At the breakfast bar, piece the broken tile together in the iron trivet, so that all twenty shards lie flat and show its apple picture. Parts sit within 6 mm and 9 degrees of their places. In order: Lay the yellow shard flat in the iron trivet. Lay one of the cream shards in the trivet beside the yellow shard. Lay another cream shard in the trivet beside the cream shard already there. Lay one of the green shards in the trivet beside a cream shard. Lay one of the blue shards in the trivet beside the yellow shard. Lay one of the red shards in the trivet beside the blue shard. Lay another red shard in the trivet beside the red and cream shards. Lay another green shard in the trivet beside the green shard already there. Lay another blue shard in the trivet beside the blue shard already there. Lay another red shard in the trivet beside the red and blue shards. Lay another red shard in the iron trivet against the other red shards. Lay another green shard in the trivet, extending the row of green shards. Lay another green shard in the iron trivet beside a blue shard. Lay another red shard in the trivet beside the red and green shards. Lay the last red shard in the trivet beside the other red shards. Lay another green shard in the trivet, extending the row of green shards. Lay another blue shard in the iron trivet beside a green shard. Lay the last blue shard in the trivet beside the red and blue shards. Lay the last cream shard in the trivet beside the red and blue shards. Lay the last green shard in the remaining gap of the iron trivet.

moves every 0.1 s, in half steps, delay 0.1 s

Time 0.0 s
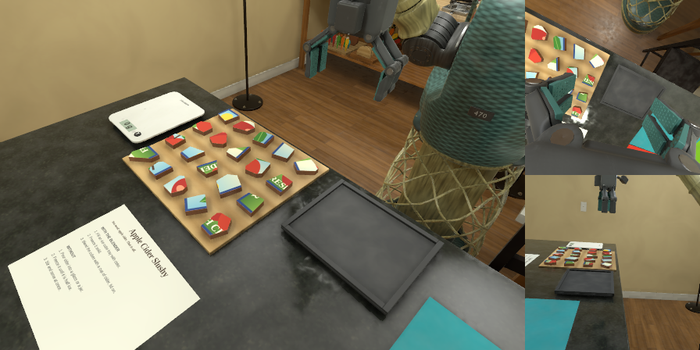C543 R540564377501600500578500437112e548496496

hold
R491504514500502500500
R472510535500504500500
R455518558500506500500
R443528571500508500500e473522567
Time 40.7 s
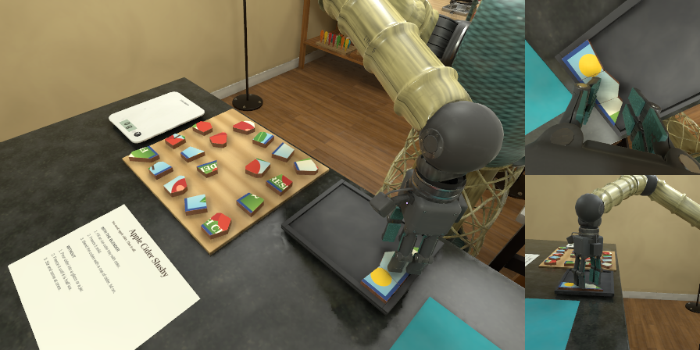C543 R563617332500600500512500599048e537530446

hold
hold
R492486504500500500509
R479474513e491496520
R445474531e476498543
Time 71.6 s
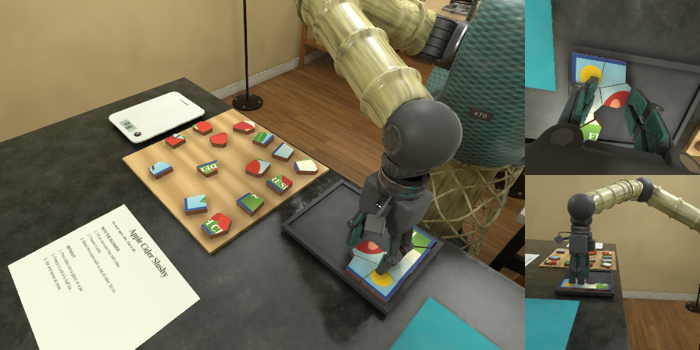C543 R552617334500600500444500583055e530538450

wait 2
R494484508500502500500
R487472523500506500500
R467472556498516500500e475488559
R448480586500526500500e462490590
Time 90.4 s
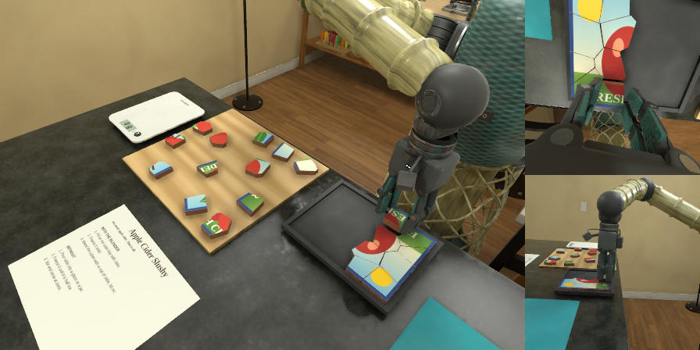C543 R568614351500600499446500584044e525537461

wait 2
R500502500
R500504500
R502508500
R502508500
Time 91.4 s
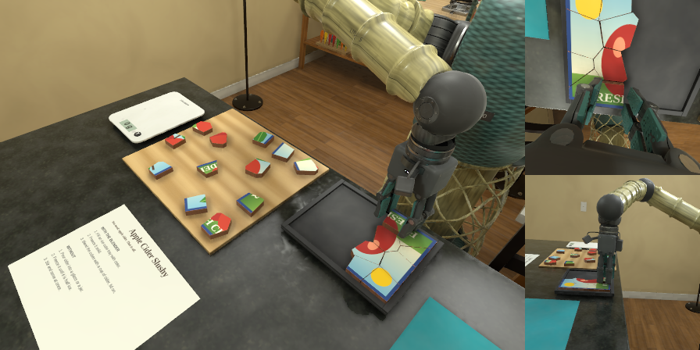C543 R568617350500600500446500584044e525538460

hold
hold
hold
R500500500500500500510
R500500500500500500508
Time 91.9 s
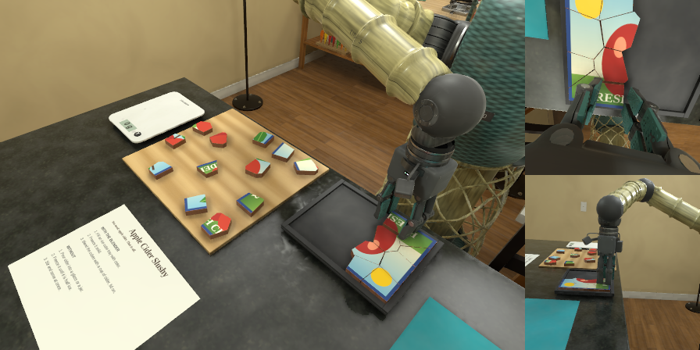C543 R568617350500600499446500584044e525538460

hold
hold
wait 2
R492484502500502500500
R476472507500508500500
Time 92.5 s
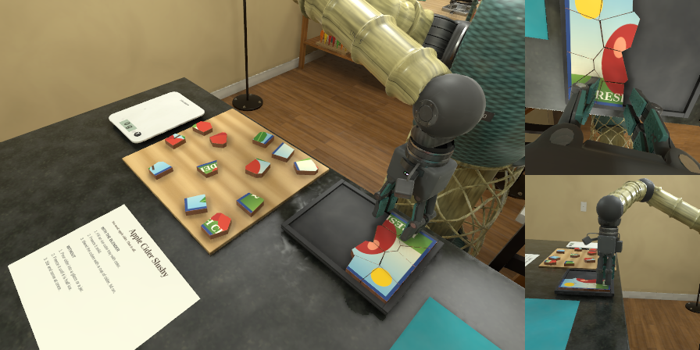C543 R568617350500600500446500584053e525537461

R441472519500518500500e484500539
R405482530502528500500e475508557
R384490537502532498500e473510563
R382494538500534500500e475510563
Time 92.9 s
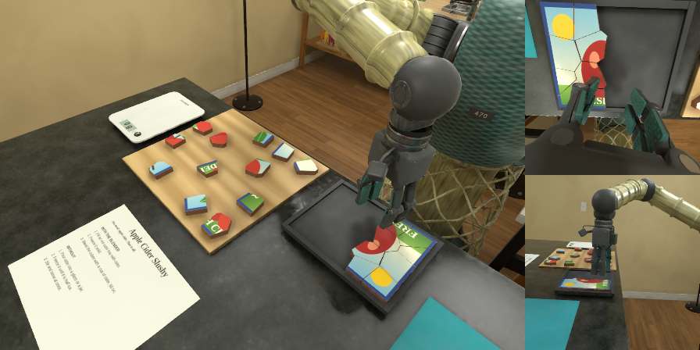C543 R549612356501600500463500593053e521538472

R386494535500534502500e479510559
R384496535500534502500e480512553
R382498536500534500500e482512551
R382500538500534500500e486512545
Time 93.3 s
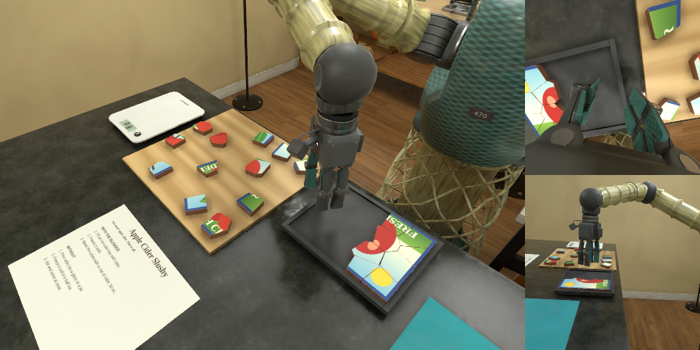C543 R527611364501600500485500599053e517541484

R384498537500534502500e488514541
R386498535500534502500e490512535
R384498535500534502500e489514529
R384500535500534502500e491514522
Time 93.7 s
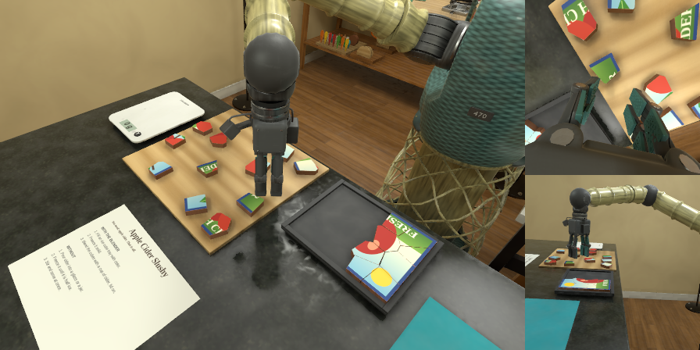C543 R502611372501600499510500599053e514544492

R384502535500534500500e493512516
R384500535500534500500e494510510
R384500535500534502500e494512506
R386504535500534502500e494516500
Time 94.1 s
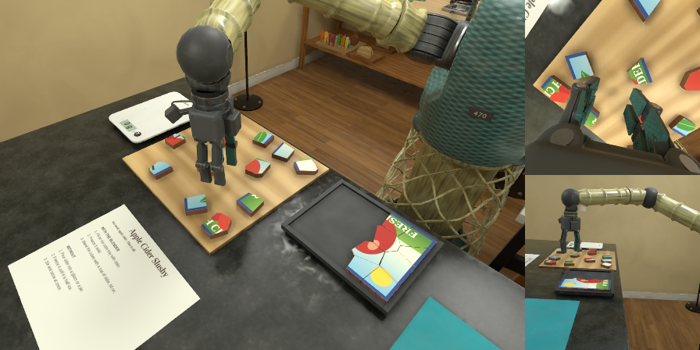C543 R473612382501600499538500592053e513547495

R385506533500534502500e494518492
R389508533502532502500e495518486
R415510526502524502500e497516484
R445512515500516502500
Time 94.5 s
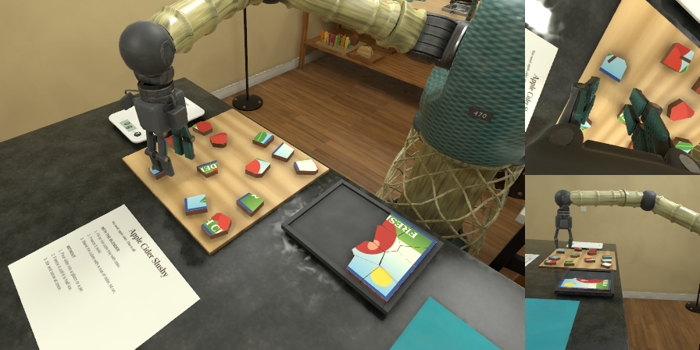C543 R452613389501600500557499582053e511551493

R474510505500508502500
R492506500
R502502498500500502500
hold
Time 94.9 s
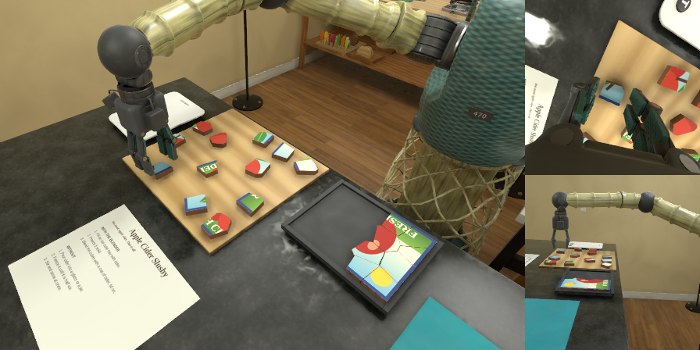C543 R446615391501600500561500579053e511552492

R502498500
hold
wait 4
R504498498
hold
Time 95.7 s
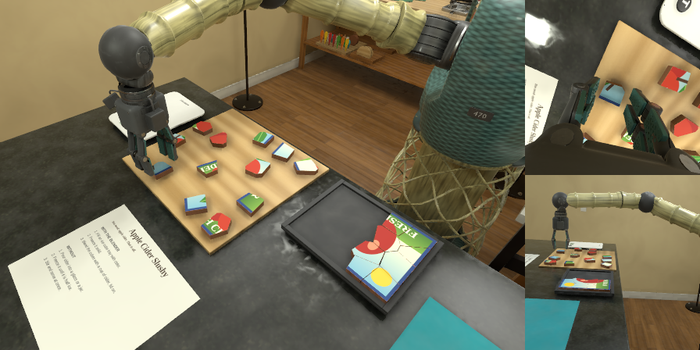C543 R447615391500600500561500579053e511552492

hold
hold
R502508498
R502518496
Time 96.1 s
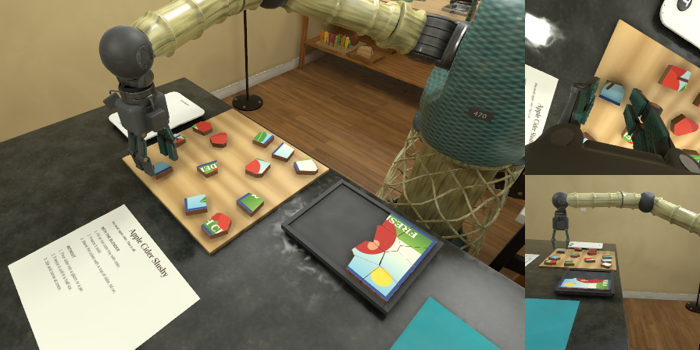C543 R447617390500600500561500579053e511552492

R502520496
R502514498
R502508500
hold
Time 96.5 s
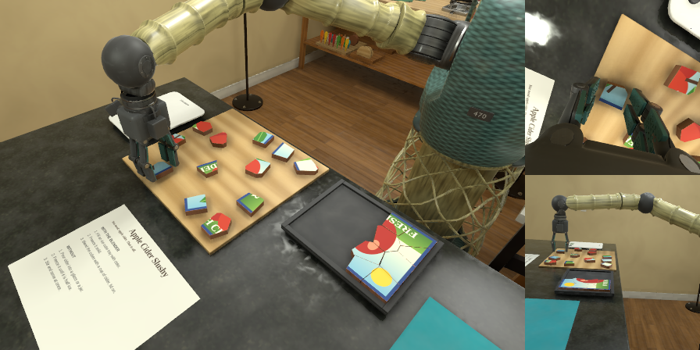C543 R447619390500600500561500579053e511553491

hold
hold
R502498500500502500487
hold
hold
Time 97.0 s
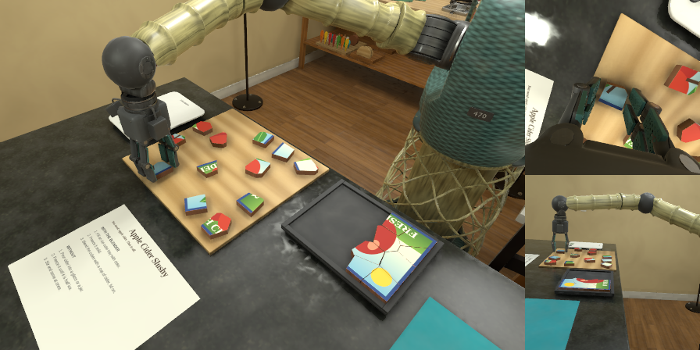C543 R447619390501600500562500579042e511553491

R502500500500500502496
hold
R502500500500500500500
R500500500
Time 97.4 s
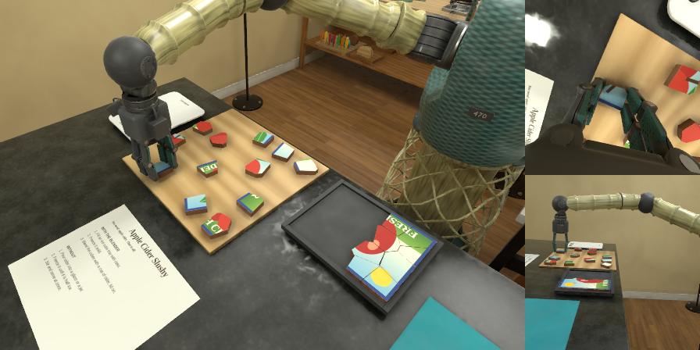C543 R447619390500600500562500579042e511553492

hold
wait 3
R506484498500502500500
R516472491500506500500
R547466472500520500500e508480496
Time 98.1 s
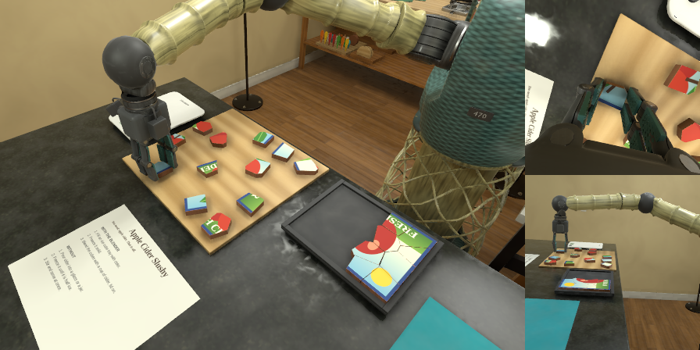C543 R448617390500600500563500577042e511552491

R578470454500536500500e510474490
R595478444500544500500e513470483
R601486439500548500500e515470475
R601490439500550498500e517470471
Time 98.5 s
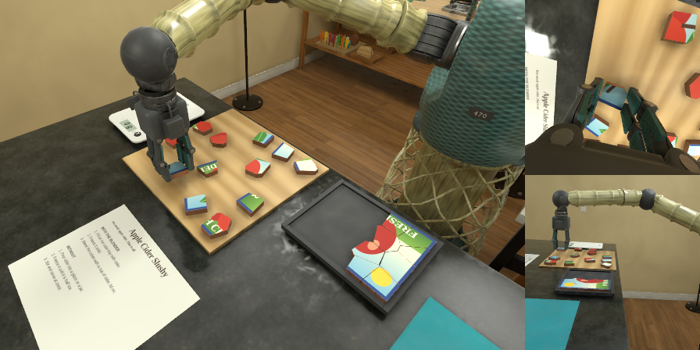C543 R466612378499600500584501554042e514546488

R603492439500550498500e518470465
R603494439500550498500e520472463
R603494439500550500500e524468457
R603494439500550498500e526468455
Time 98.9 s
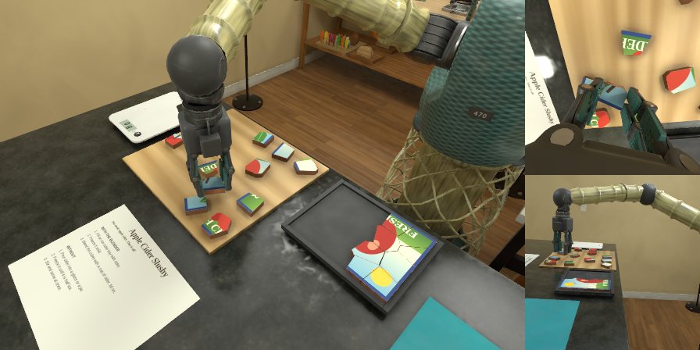C543 R488611364499600500598500520042e518539480

R603496439500550498500e528472451
R603496439500550498500e532470448
R601496439498550500500e536468446
R603496439498550500500e539468444
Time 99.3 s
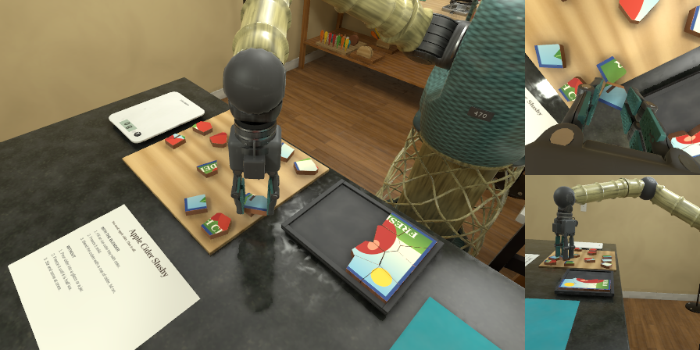C543 R507611352500600500599500487042e525532468

R603500439500550500500e541472440
R603502439500548498500e545474438
R597506443500546498500e545476440
R574510457500536500500e536486452
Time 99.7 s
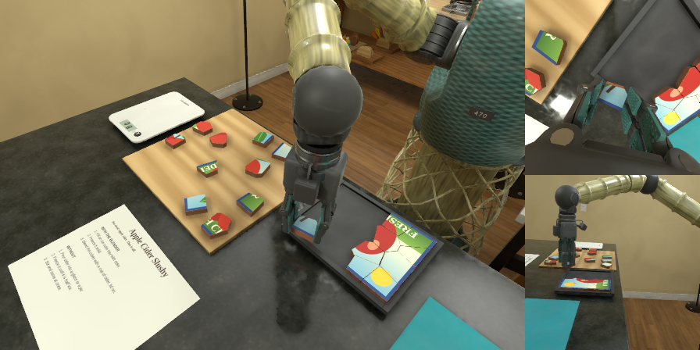C543 R531611337500600501586501448042e535526454

R549510472498524500500
R521512487498512498500
R506506498
R500504500
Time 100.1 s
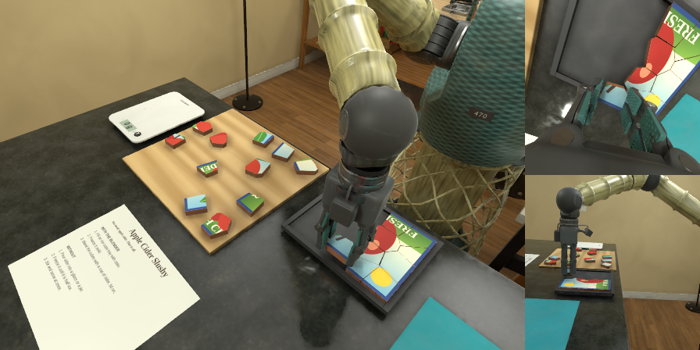C543 R537614333500600500579500439042e538525450

R502500500500500500500
hold
hold
hold
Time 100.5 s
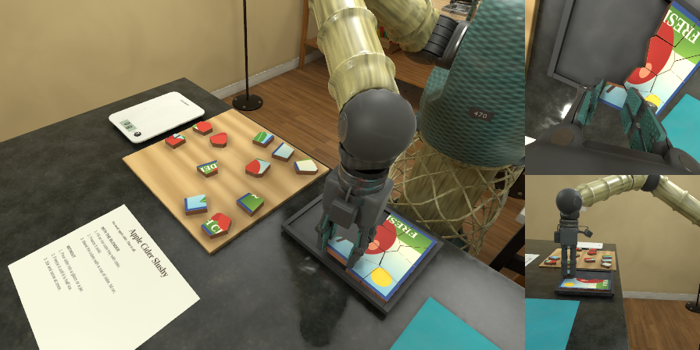C543 R537614333500600500579500439042e538525449

hold
R500500500
R498500500
hold
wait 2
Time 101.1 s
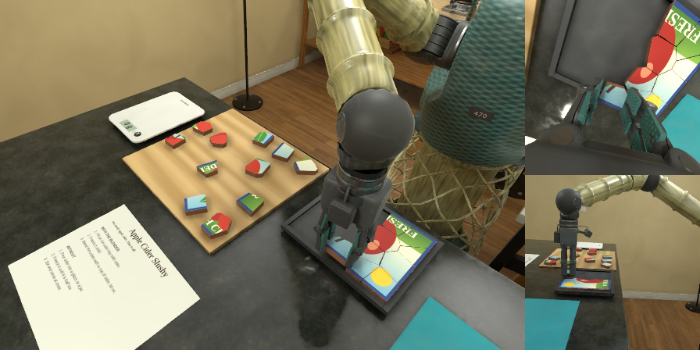C543 R537614333500600500579500439042e537526449

R502500500
R502502500
R500504500
R500508500
R500510500
R502508504
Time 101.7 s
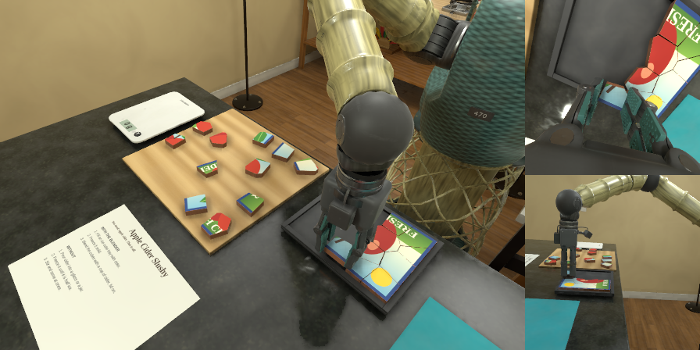C543 R537615333500600500579500439042e537526449

R502506508
R502504508
R502504504
R502504498
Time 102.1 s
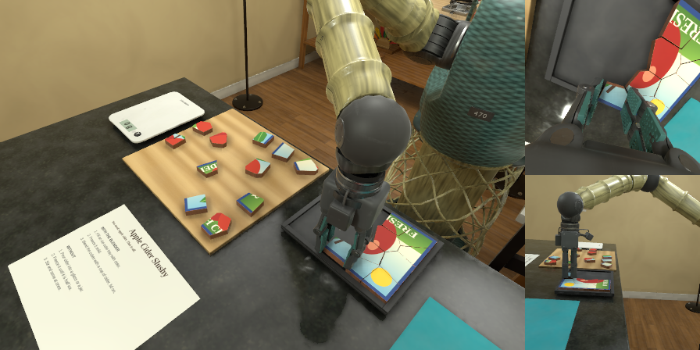C543 R537617335500600500579500439042e537526450

R504504492
R506502492
hold
R500498500
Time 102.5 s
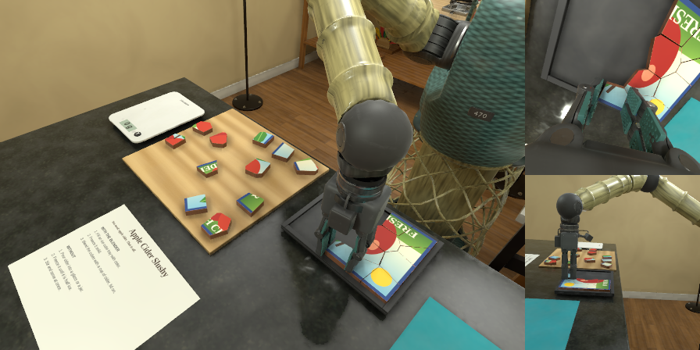C543 R538617333500600500579500439042e538526449

hold
hold
R502500500500500500510
R502500500500500500508
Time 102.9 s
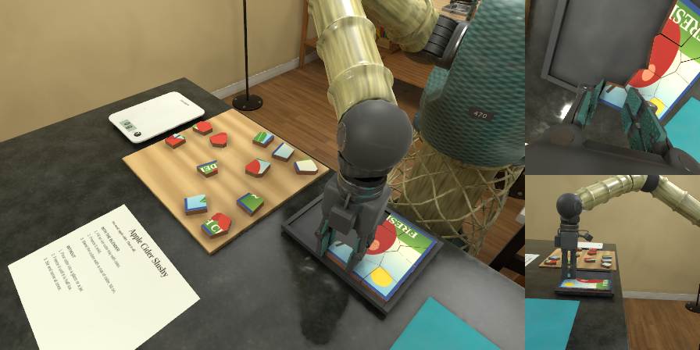C543 R538617333500600500579500439042e537526449

hold
hold
hold
hold
R494486506
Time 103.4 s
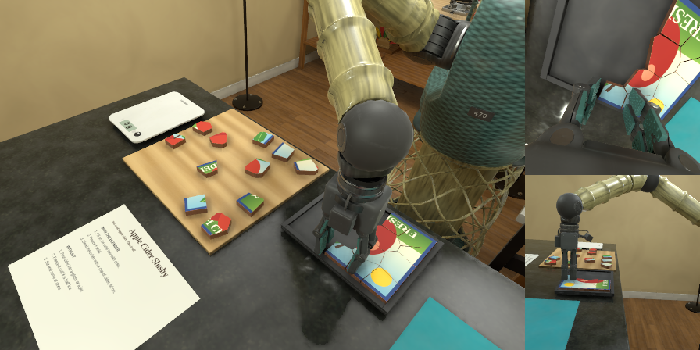C543 R538617333500600500579500439050e537526449

R483472515
R458470540500502500500e480492545
R433480565e465498568
R416490578500502500500e460502580
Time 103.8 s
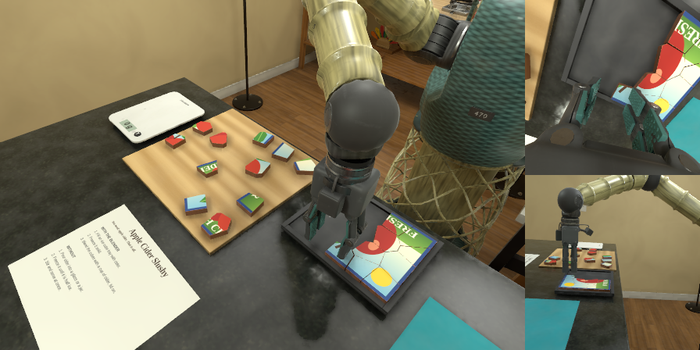C543 R530612342500600500579500438050e534525458

R412494580e464504580
R416496580500502500500e466506580
R416496580e470508577
R412496580500502502500e471510575
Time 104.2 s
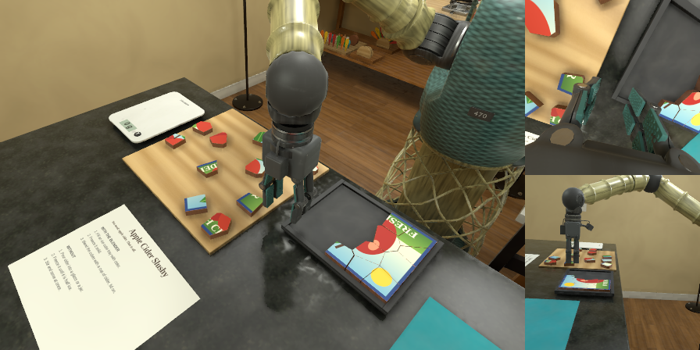C543 R509611362500600499578499437050e526526476

R412498580502504502500e473514573
R414500580e475516569
R416498580e479516569
R416498580500502500500e481516567
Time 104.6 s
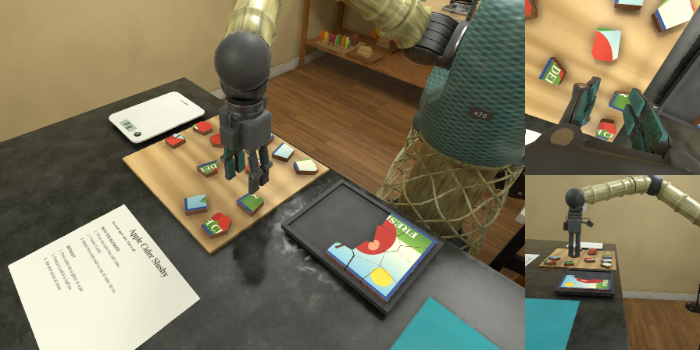C543 R492611377500600500577500436050e521529492

R416500580e483520565
R414502580e485522561
R414502580502502502500e487522557
R416500578502504502500e488522553
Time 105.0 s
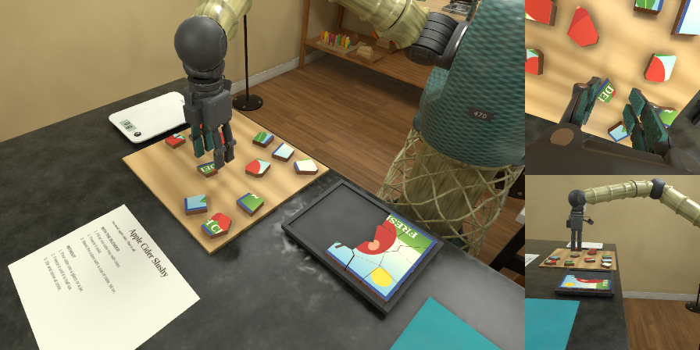C543 R472612398500600500576500435050e518534506

R416502578e490522549
R416506578500502500500e490524547
R419508576500502500500e492522542
R439510559e493520528
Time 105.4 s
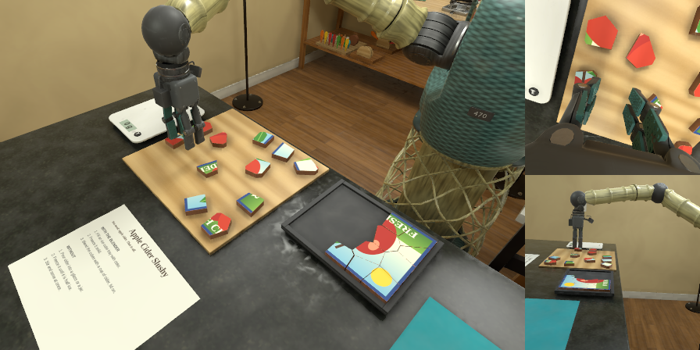C543 R454613415501600499575499433050e516539516

R460512538e495516516
R481510517
R496506504
hold
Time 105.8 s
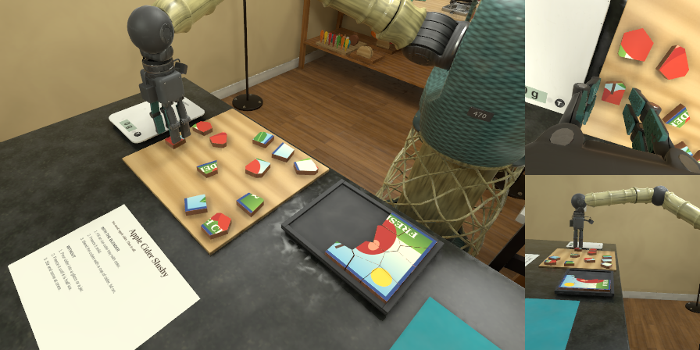C543 R450616419500600500575500434050e515542519

R504500498
hold
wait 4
R504498498
hold
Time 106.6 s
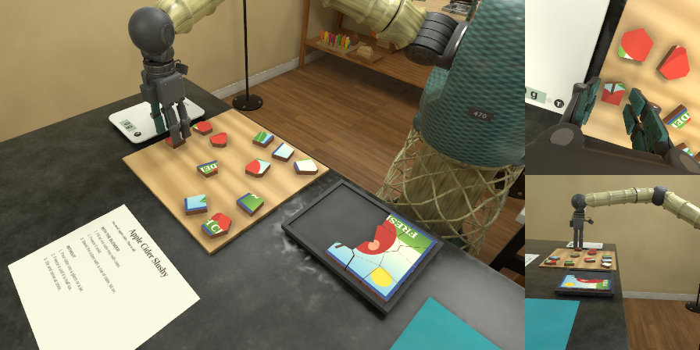C543 R451616418500600500575500434050e515542518

hold
hold
R502504500500502500497
R502512500
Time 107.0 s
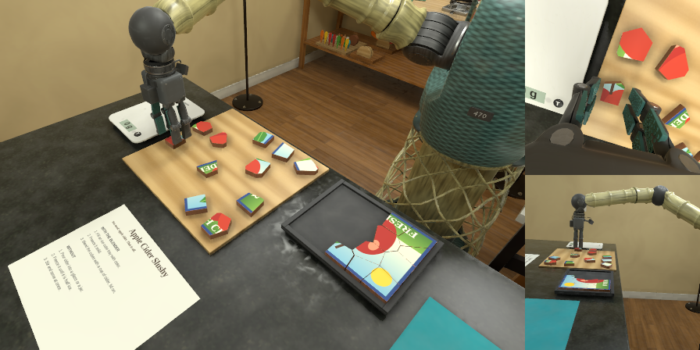C543 R451616418500600500574500433047e515542518

R502514498
R502512498
R502508500
R502504500
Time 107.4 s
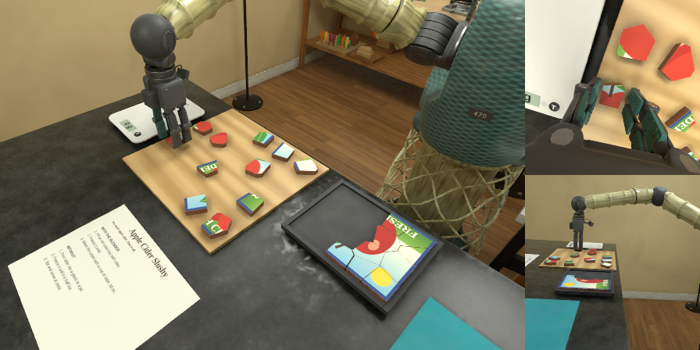C543 R451619418500600500574500433047e515543518

hold
hold
hold
R500498500500500500486
hold
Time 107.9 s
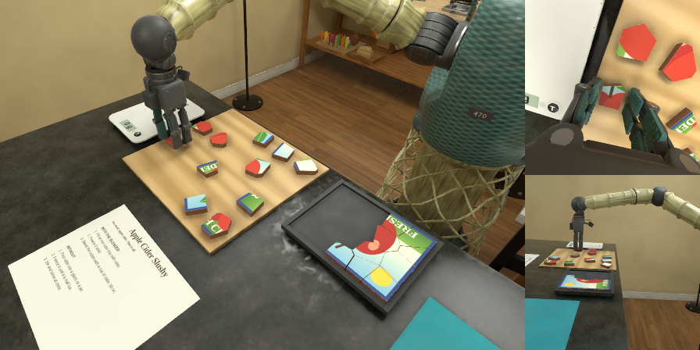C543 R451619418500600500574500433041e515543518

R502500500
hold
hold
R502500500500500500496
hold
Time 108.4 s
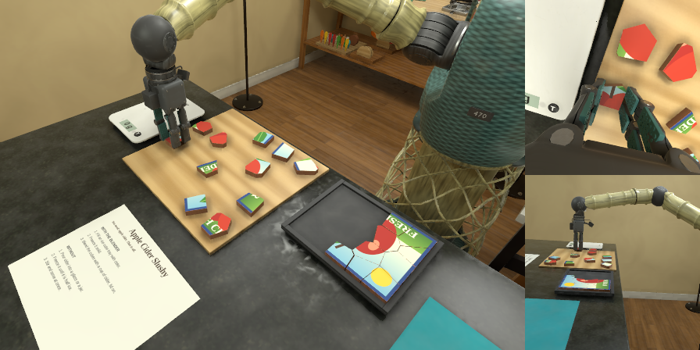C543 R451619418500600500574500433035e515543518

hold
R506486496500496500500
R515472487500488500500
R543466468500464502500e504490494
R570472447500442502500e503490486
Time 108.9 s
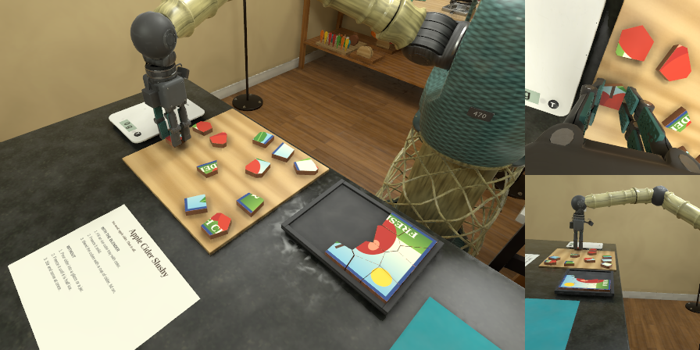C543 R453616416500600500579500439035e515541518

R583482436500430500500e503488476
R585488434502428500500e503490472
R585492436500428500500e501494468
R585494436500426500500e500496464
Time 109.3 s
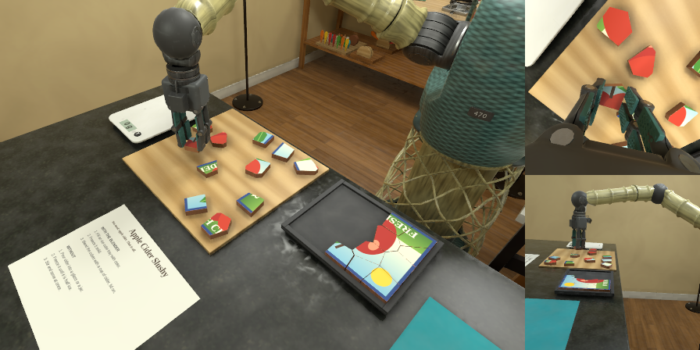C543 R470612402499600500599501486035e516539512

R585494434500426498500e502494462
R585496434500428498500e502496458
R585496434500428500500e504496456
R585496436500428500500e504496452
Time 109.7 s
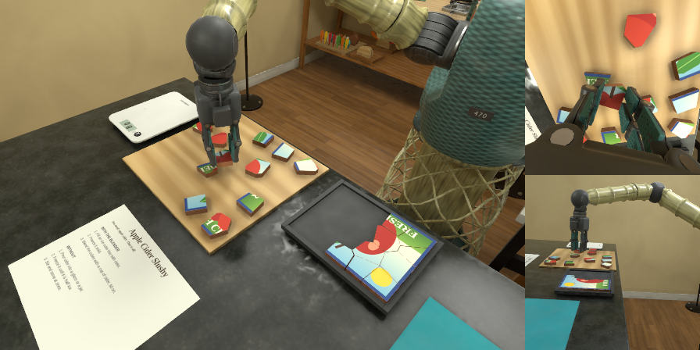C543 R488611388500600500592500540035e516537502

R585496436500426500500e506496450
R585494434500426500500e506500448
R585498434500428500500
R585498434500428498500
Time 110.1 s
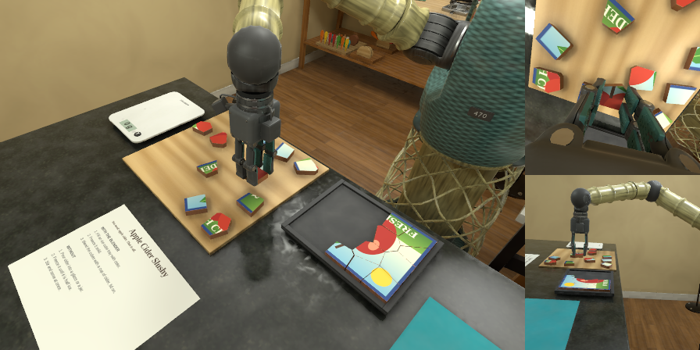C543 R505611373499600500557500582035e518537490

R585498436500428498500e509504440
R585498436498428500500e509506440
R583500436498426500500e513506435
R583500434500426500500e517508431
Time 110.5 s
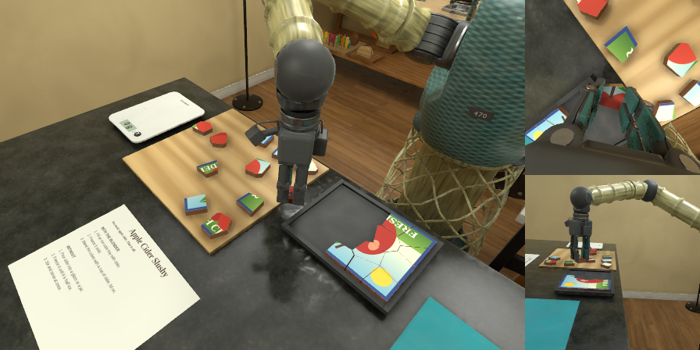C543 R525610357500600500498500600035e520537476

R585502434500428500500e519510429
R581506438500430500500e519510433
R566510453500444500500e515512445
R545512468498462498500
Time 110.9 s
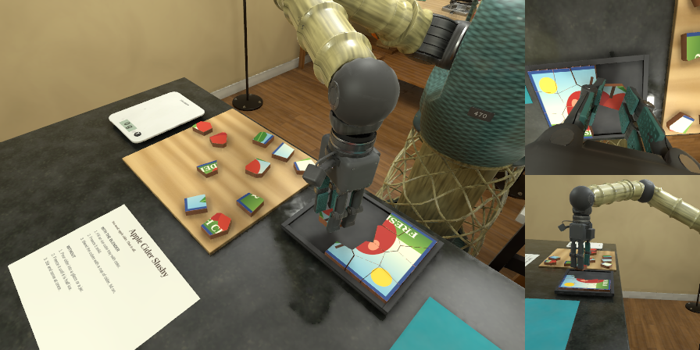C543 R542612344500600501451499587035e524539461

R521510483498482498500
R506506494
R500504500500500500500
hold
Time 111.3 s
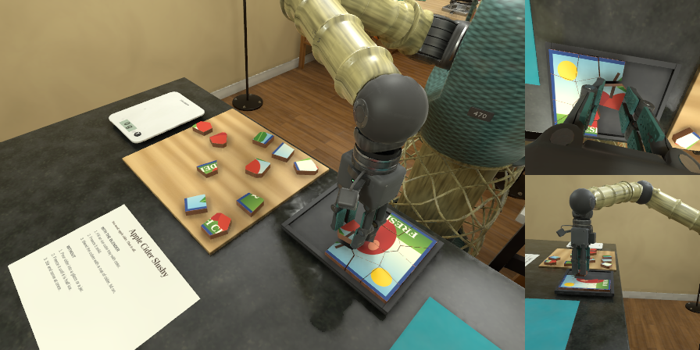C543 R544614342501600500444500583035e524541459

hold
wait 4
R500500502
hold
R500498500
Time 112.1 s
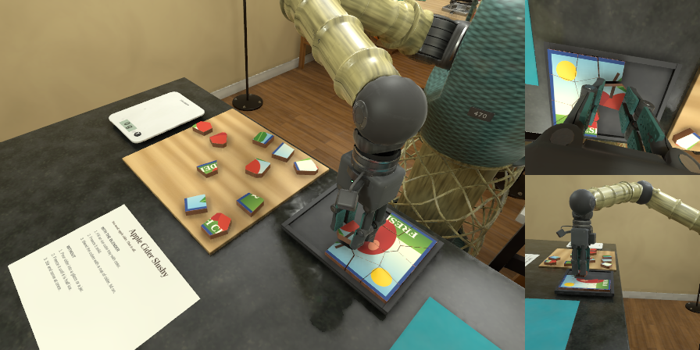C543 R544614342501600500444500583035e524541459

hold
hold
R500502502
R500506502
R502510502
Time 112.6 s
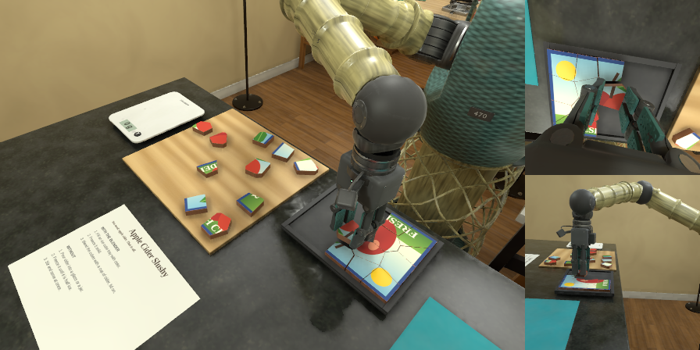C543 R544614342501600500444500583035e524541459

R502510500
R500510500
R500510500
R502508496
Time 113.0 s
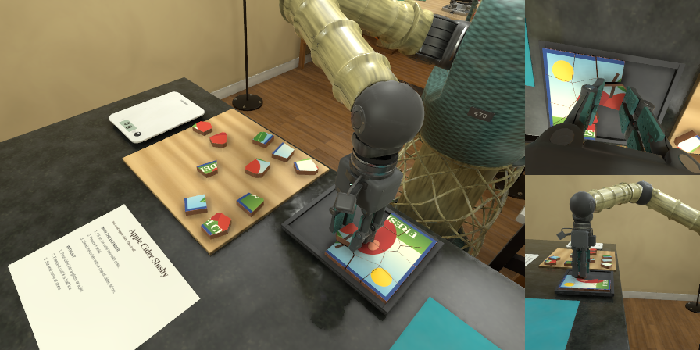C543 R544617342501600500444500583035e524542459

R502502494
R502500494
hold
hold
